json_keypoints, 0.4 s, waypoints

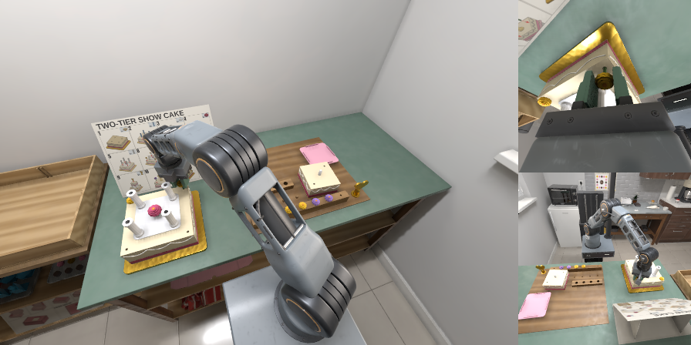R 527 263 126, -1 0 -100, -39 -92 0, 27. Base. Camera 14 141 683, 63 -21 -75, -32 -95 0
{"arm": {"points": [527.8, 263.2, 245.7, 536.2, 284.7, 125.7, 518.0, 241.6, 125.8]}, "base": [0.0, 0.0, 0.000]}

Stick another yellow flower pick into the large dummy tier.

{"arm": {"points": [527.6, 262.4, 235.0, 535.1, 282.1, 115.1, 519.3, 244.8, 114.8]}, "base": [0.4, 0.0, 0.000]}
